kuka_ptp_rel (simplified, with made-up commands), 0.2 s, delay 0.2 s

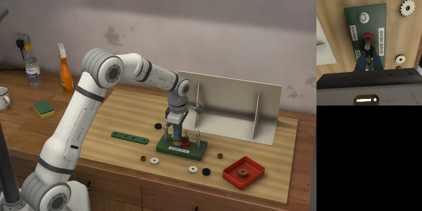R joints -34 33 95 0 53 -114, 529 313 76, 0 0 -100, -53 -85 0, 16. Torso joints 518. Base. Camera 230 -961 1077, 15 82 -55, 98 -19 -2

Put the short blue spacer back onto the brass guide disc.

GRIP(26.1)
